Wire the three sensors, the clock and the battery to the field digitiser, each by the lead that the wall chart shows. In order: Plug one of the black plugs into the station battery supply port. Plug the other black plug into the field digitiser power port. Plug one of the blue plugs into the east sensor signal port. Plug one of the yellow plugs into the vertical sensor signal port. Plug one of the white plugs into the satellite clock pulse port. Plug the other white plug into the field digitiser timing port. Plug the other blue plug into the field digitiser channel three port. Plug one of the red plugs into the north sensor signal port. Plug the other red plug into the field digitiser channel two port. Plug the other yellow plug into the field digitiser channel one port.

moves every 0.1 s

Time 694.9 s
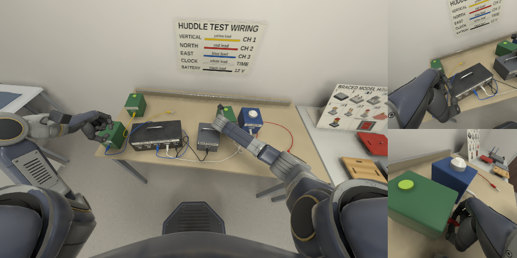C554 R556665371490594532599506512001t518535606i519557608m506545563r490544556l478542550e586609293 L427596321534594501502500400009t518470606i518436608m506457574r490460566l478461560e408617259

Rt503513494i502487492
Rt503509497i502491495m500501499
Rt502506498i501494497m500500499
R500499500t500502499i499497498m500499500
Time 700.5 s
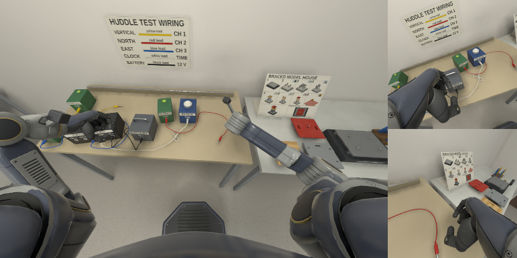C554 R556634361480591537587500549013t517528606i517567608m506543574r490540566l479539560e603603285 L427596321534594501502500400009t518470606i518436608m506457574r490460566l478461560e408617259

R498513502499471500500e524491475
R497513502499471500500e522488479
R497513503500470500500e521485481
R498513503500470500500e520482485
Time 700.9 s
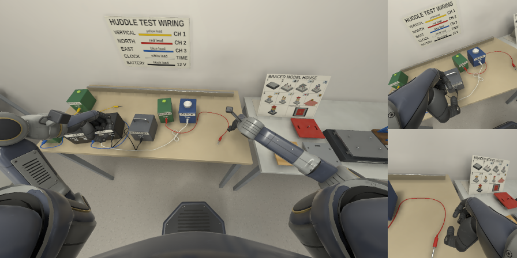C554 R554640362467592523557500582013t517528606i517567608m506543574r490540566l479539560e613598276 L427596321534594501502500400009t518470606i518436608m506457574r490460566l478461560e408617259

R498513503500471500500e518477493
R497513503500471500500e516471502
R496513503500470500500
R497512503500471500500
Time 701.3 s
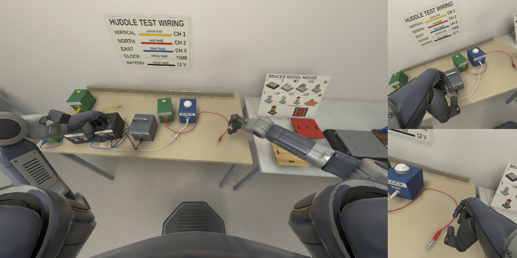C554 R551647363461592506515500599013t517528606i517567608m506543574r490540566l479539560e620585276 L427596321534594501502500400009t518470606i518436608m506457574r490460566l478461560e408617260

R498509503500476500500
R498507503501481500500
R498506503501484500500e496474521
R499506503500485499500e495498510
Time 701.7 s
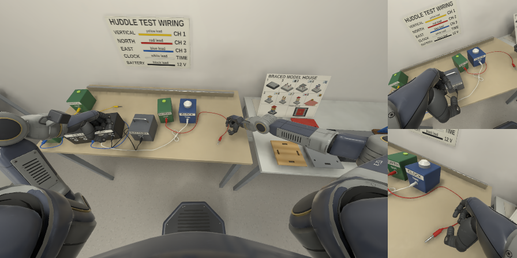C554 R551650364461592495486500599013t517528606i517567608m506543574r490540566l479539560e620570286 L427596321534594501502500400009t518470606i518436608m506457574r490460566l478461560e408617259

R498507503500483499500e495525497
R497507501500482500500e492540492
R497508501501481500500e488539495
R497510502501476500500
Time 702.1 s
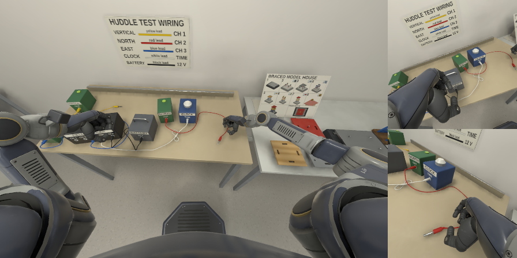C554 R550653365464592486463500593013t517528606i517567608m506543574r490540566l479539560e616584284 L427596321534594501502500400009t518470606i518436608m506457574r490460566l478461560e408617260

R496513502500472499500
R495513503501471499500
R495512503501471500500
R495511502501474500500
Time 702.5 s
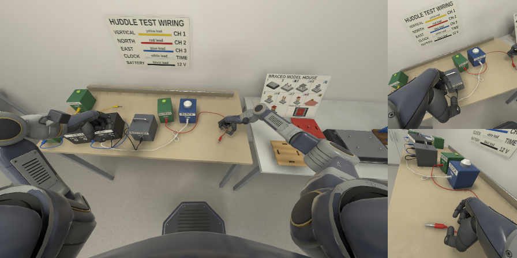C554 R548659366473592472427500569013t517528606i517567608m506543574r490540566l479539560e605591294 L427596321534594501502500400009t518470606i518436608m506457574r490460566l478461560e408617259

R496509501501479499500
R498506500501485499500
R500503500501491500500e487495514
R500501500500496500500
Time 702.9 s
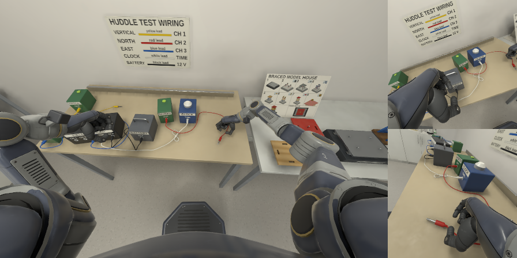C554 R548663366481593467412499548013t517528606i517567608m506543574r490540566l479539560e597591302 L427596320534594501502500400009t518470606i518436608m506457574r490460566l478461560e408617259

hold
hold
hold
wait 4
R497506493500498500500
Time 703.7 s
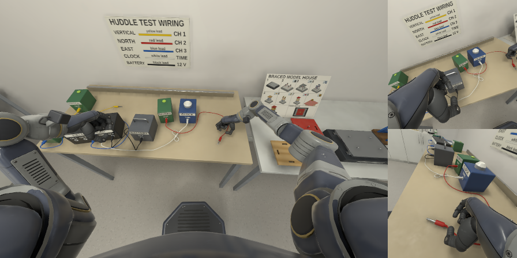C554 R548663367482593467412500548013t517528606i517567608m506543574r490540566l479539560e596590303 L427596321534594501502500400009t518470606i518436608m506457574r490460566l478461560e408617259

R494512488500497500500
R493516486500497500500
R494517486501496500500
R495515490
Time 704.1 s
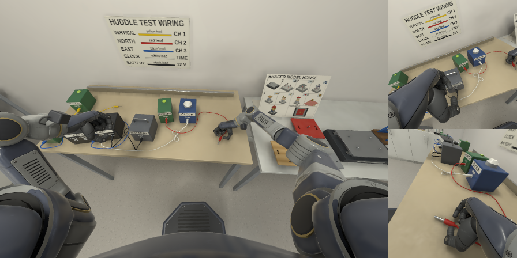C554 R545670361483593466410499543013t517528606i517567608m506543574r490540566l479539560e595594301 L427596321534594501502500400009t518470606i518436608m506457574r490460566l478461560e408617259

R498513496
R500510499500500499500
R500506499
R500502499500500500500
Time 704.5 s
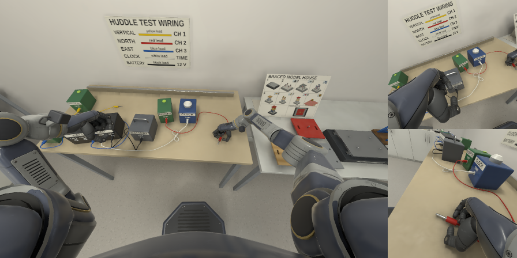C554 R544674361484593466410500543012t518528606i517567607m506543574r490540566l479539560e593596301 L427596321534594501502500400009t518470606i518436608m506457574r490460566l478461560e408617259

hold
Rt499500501i500500501
hold
Rt500504501i501496501
Ri501495500
Rt500504500
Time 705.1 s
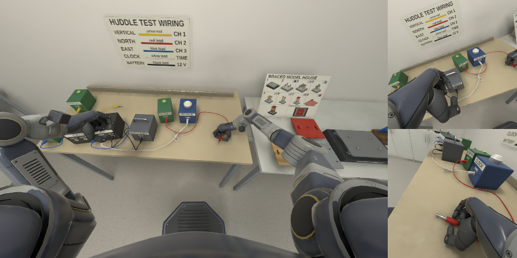C554 R544674361484593466410500543009t518530606i518564608m506543574r490540566l479539560e593596302 L427596321534594501502500400009t518470606i518436608m506457574r490460566l478461560e408617259

Rt499503500i500495500
Ri500495500
Ri500495500
Ri499500500
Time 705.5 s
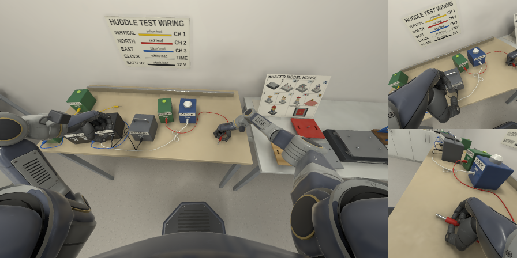C554 R544674361484593466410500543004t518532606i518559608m506543574r490540566l479539560e593596302 L427596321534594501502500400009t518470606i518436608m506457574r490460566l478461560e408617259

R501501498t500501499i500498499l500500499
Rt500505497i501495497m500500497r500500497l500500497
Rt501508496i502492495l501500497
Rt501507497i502492496m500500497
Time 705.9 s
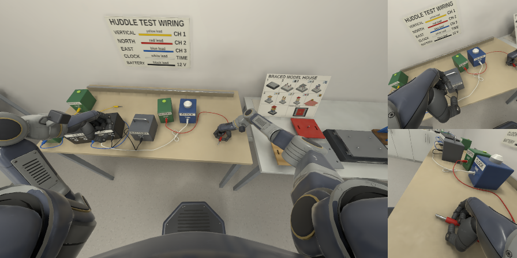C554 R544674361484593466410500543002t518534605i519558607m506543571r490540564l479539557e593596301 L427596321534594501502500400009t518470606i518436608m506457574r490460566l478461560e408617259

Ri501493498m500500497r500500497l501501498
R500499499t500503499i500496499m500500497l501500498
R500497499t500502500i500496499m500500497r500500497l500500498
R500494499t500504499i501495498m500500497r500500497l500500498
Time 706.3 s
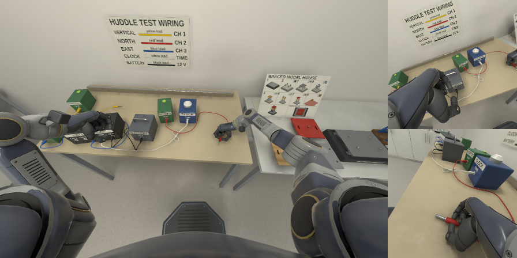C554 R544674361484593466410500543002t518534606i518558608m506543568r491540561l479540555e593596301 L427596321534594501502500400009t518470606i518436608m506457574r490460566l478461560e408617259

R500492499t500502499i501496498m500500497l500500498
R500491499m500500497r499501498l500501498
R500486498m500501498r499501498
R500483499l500501499e509491500
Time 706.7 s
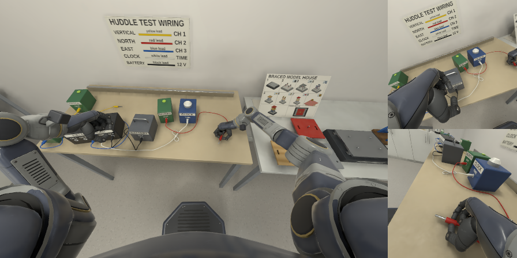C554 R544671360484593466410500543002t518534606i519558608m506543565r490541558l479540553e596595300 L427596321534594501502500400009t518470606i518436608m506457574r490460566l478461560e408617259

R501484499
R501487499r500502499l500501499
R500492499
hold
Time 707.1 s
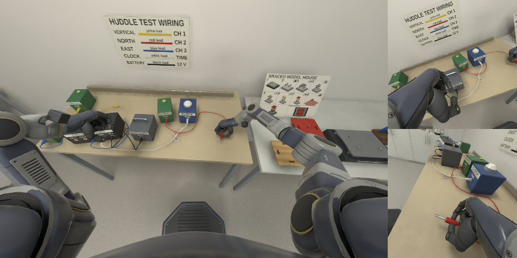C554 R544664361484593466410500543002t518534606i519558608m506544564r490542557l478541552e599592300 L427596321534594501502500400009t518470606i518436608m506457574r490460566l478461560e408616259

hold
hold
R500496499500504500500t501505497i501494497
R500491500500509501500t501507496i501492496
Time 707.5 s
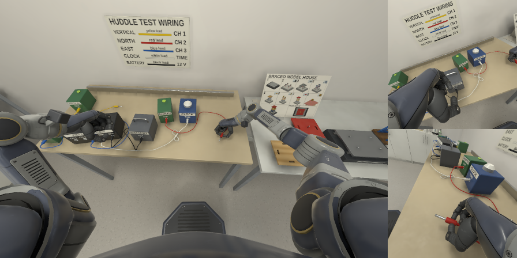C554 R544663360482593467412500547002t518534606i519558608m506544564r490543557l478542552e600592299 L427596321534594501502500400009t518470606i518436608m506457574r490460566l478461560e408616259

R501486501499515501500m500501499
R501483501499520501500t501508497i501491496r500500499
R502479501499524501500e523491480
R502476501499526501500e524485481
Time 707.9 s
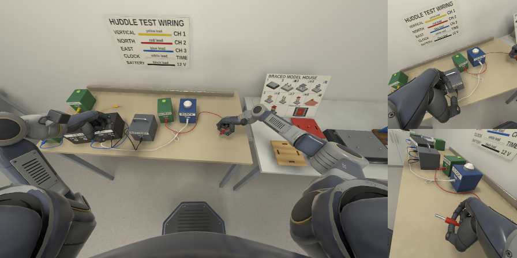C554 R544655362471592473431500573002t518534606i518557608m506545563r490543556l478542551e608590291 L427596321534594501502500400009t518470606i518436608m506457574r490460566l478461560e408617259

R501475501499527501500t501510495i502490495
R500476501499527502500t501512494i502489494
R500479501499524502500t502514492i503487492
R501483501499520501500t502516491i503486491e511473499
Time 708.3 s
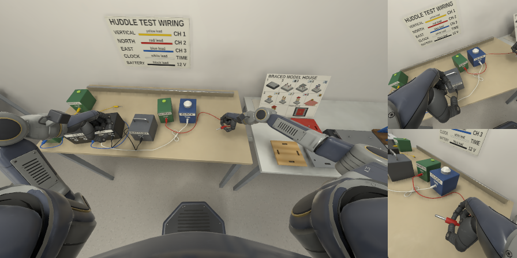C554 R544646363462591484460500592002t518534606i518557608m506545563r490543556l478542551e617581285 L427596321534594501502500400009t518470606i518436608m506457574r490460566l478461560e408617260

R501488501499515501500t502517491i503484490
R500492500500510501500t502513494i503488493m500500499r500501499l500500499
R499495499t501510495i502490494
R500498499500501500500t501507496i502492496
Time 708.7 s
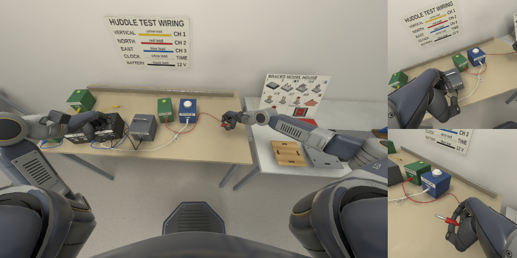C554 R544642364459591490475500597002t518534606i518557608m506545562r490543555l478542551e619574285 L427596321534594501502500400009t518470606i518436608m506457574r490460566l478461560e408617259

hold
hold
hold
B500503499
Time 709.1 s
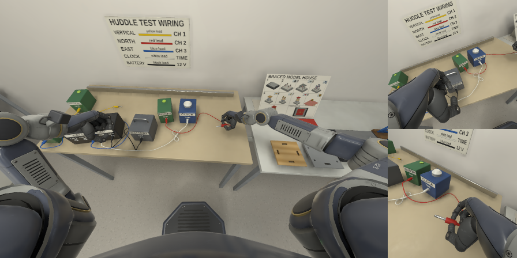C554 R544642364459591490475500597002t518534606i520557608m506545562r490543555l478542550e619574285 L427596321534594501502500400009t518470606i518436608m506457574r490460566l478461560e408617259

B499507498
B497512497
B496516496
B495521494
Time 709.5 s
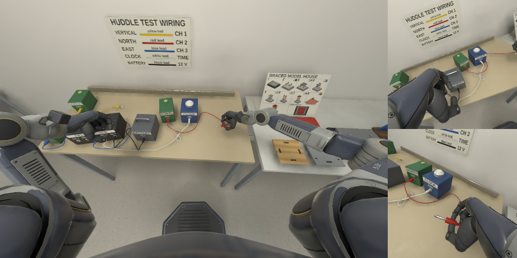C554 R544643364459591489475500597002t518534606i520557608m506545562r490543555l478542550e620574285 L427596320534594501502500400009t518470606i518436608m506457574r490460566l478461560e408617259

B494525493
B494530491
B493534490
B492538489
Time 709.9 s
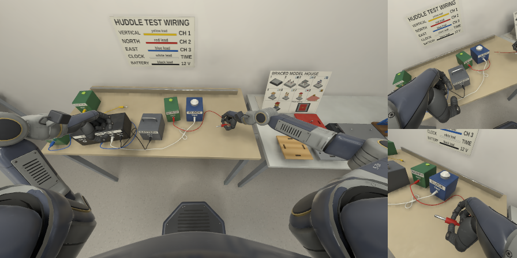C554 R544643364459591489475500597002t518534606i520557608m506545562r490543555l478542550e621574286 L427596321534594501502500400009t518470606i518436608m506457574r490460566l478461560e409617259

B491542488
B490545487
B490549486
B489553485
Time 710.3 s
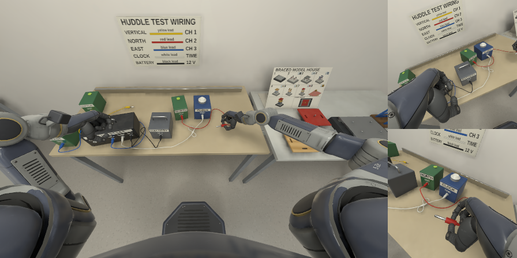C554 R544643364459591490475500597002t518534606i520557608m506545562r490543555l478542550e619574285 L427596321534594501502500400009t518470606i518436608m506457574r490460566l478461560e407617259

B488556484
R498499499 B488558483
B488560483
B487563482
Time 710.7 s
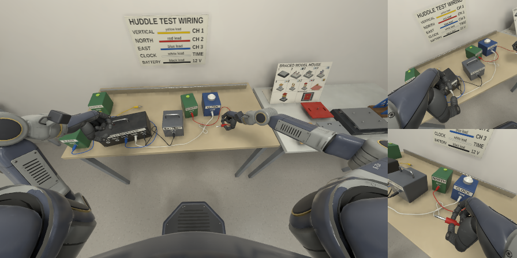C554 R544642364459591490475500597002t518534606i520557608m506545562r490543555l478542550e622574287 L427596321534594501502500400009t518470606i518436608m506457574r490460566l478461560e411617260

B486565481
B486567481
B486568481
B486569480
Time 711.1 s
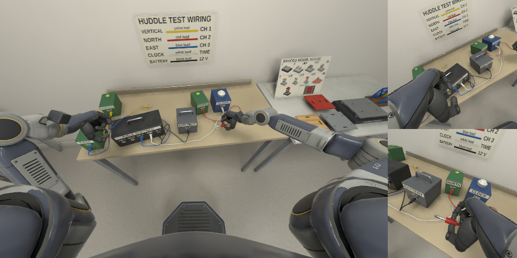C554 R544642364459591490475500597002t518534606i520557608m506545562r490543555l478542550e619574285 L427596321534594501502500400009t518470606i518436608m506457574r490460566l478461560e408617260

B486570479
Rt502508497 B486570480
B485570480
B485570480
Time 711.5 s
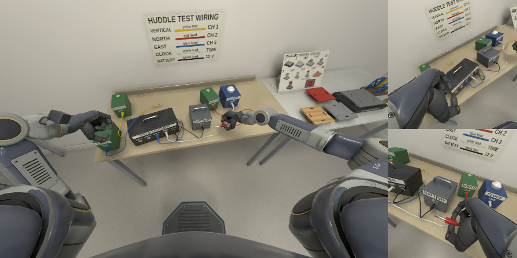C554 R544643364459591490475500597002t519534606i520557608m506545562r490543555l478542550e623574287 L427596321534594501502500400009t518470606i518436608m506457574r490460566l478461560e412617260

B486570480
B486569480
B486568480
B486566481
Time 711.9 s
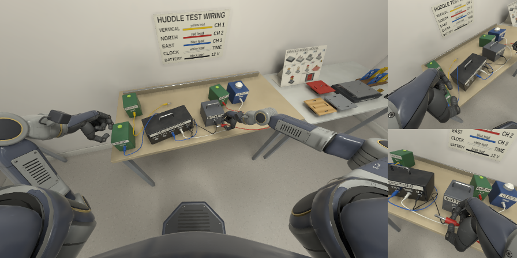C554 R544642364459591490475500597002t519534606i520557608m506545562r490543555l478542550e623574287 L427596321534594501502500400009t518470606i518436608m506457574r490460566l478461560e412617260

B487564482
B487562482
B488560483
B488557484
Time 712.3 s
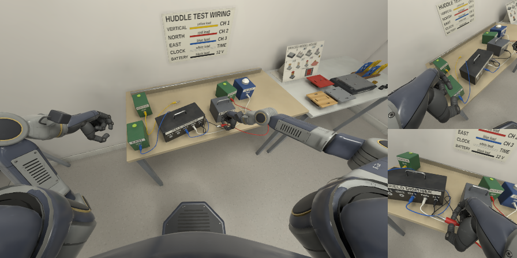C554 R544642364459591490475500597002t519534606i520557608m506545562r490543555l478542550e622574287 L427596321534594501502500400009t518470606i518436608m506457574r490460566l478461560e411617260

B488555484
B489552485
B490548486
B491544487
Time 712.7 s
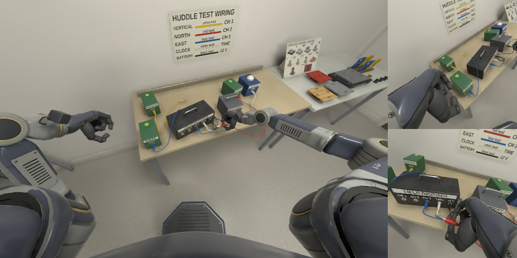C554 R544642364459591490475500597002t519534606i520557608m506545562r490543555l478542550e622574287 L427596321535594501502500400009t518470606i518436608m506457574r490460566l478461560e411617260

B492540488
B492536490
B493532491
B494528492
